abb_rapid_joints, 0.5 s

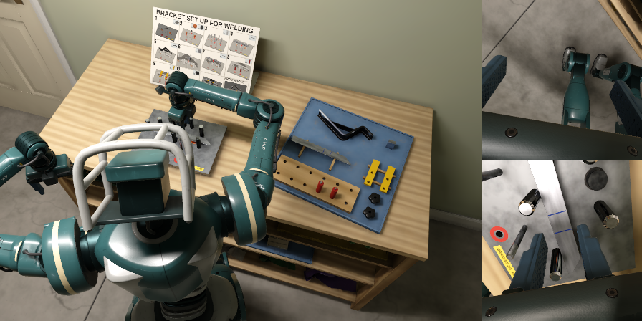R joints 87 32 -84 88 -93 94 2, 509 -140 103, 0 1 -100, 80 -59 0, 33. L joints 102 70 -89 127 -80 97 -122, 347 269 156, 0 0 -100, 0 -100 0, 110. Torso joints 374. Base. Camera -363 -70 1200, 52 -17 -84, -29 -96 1
T_ROB_R: MoveAbsJ [87.2,32.1,-83.7,87.9,-92.5,94.3,2.1], vmax, fine, tool0;
T_ROB_R: g_MoveTo 32.7;
T_ROB_L: MoveAbsJ [101.8,69.5,-89.3,127.3,-79.5,96.8,-121.5], vmax, fine, tool0;
T_ROB_L: g_MoveTo 110.0;
Set_torso [373.8];
Set_base [0.0,0.0,0.0];

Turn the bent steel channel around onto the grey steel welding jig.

T_ROB_R: MoveAbsJ [89.0,47.6,-82.6,94.7,-90.3,97.7,26.9], vmax, fine, tool0;
T_ROB_R: g_MoveTo 20.3;
Set_base [-0.1,0.0,0.0];
